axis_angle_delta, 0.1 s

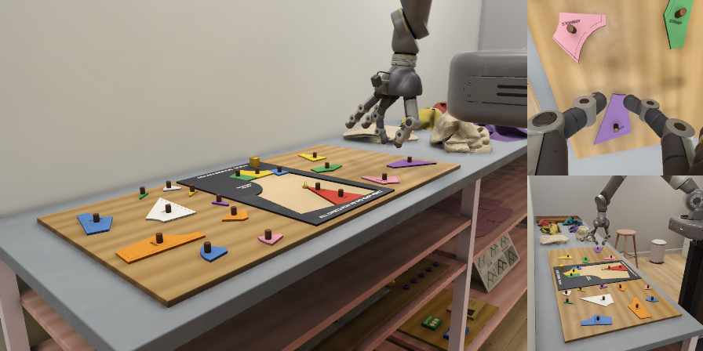R 556 -271 98, 6 11 -99, 100 -8 5, 21, tips 0 -23 175, 30 125 157, 0 21 178, -30 124 157. Base. Camera -153 670 315, 77 -58 -26, -60 -80 -3

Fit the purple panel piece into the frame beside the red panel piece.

position: 0.2 -5.1 -0.9; rotation: -0.67 0.08 -0.74 6.1; gripper: 2.1; thumb: 0.0 0.1 0.0; index: 0.0 -0.1 0.1; middle: 0.0 -0.1 0.0; ring: 0.0 0.1 0.0
base: 0.0 0.0 0.0
